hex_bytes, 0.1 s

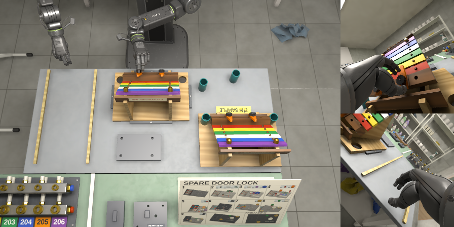R -455 1156 675, 0 100 -10, 20 -10 -97, 30, tips 13 18 104, 20 61 105, 5 61 106, -8 34 56, -18 33 50. L -133 1150 620, 1 64 -77, -34 72 60, 37, tips 13 -14 104, 20 -64 105, 5 -64 105, -8 -34 55, -18 -33 49. Base. Camera 1246, 0 94 34, 100 0 0

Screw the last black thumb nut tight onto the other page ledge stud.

8008008008008008009FD8008008008008008008008008008008008008008008008008008007FE80380A883800800800800800800800800800800800800800800800800800800
